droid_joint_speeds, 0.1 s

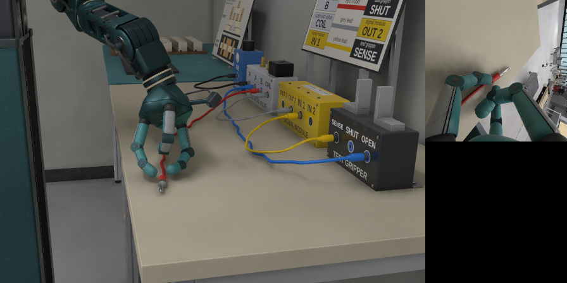R joints 63 -26 105 18 -55 66, 168 -243 846, -13 -65 -75, -80 -38 47, 23, tips 0 -17 145, -19 -11 99, -17 10 152. Torso joints 821. Base. Camera 65 -1067 1145, 21 93 -29, 98 -22 1

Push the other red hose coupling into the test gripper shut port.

[0.03, 0.04, -0.12, 0.03, 0.07, -0.07, 0.85, 0.000, 0.000, 0.000, 0.000, 0.000, 0.000, 0.000, 0.000, 0.000, 0.000, 0.000, 0.000, 0.00]
